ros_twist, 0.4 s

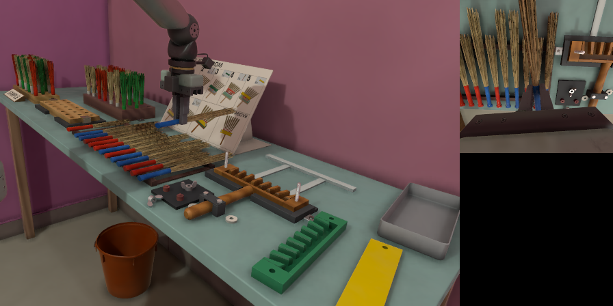R 494 355 142, 0 0 -100, 71 -70 0, 12. Camera 513 -521 373, 13 93 -34, 99 -11 8

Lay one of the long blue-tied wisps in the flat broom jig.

twist: {linear: {x: 0.210, y: -0.102, z: -0.001}, angular: {x: 0.00, y: 0.00, z: 0.08}}
gripper: {position: 0.000}
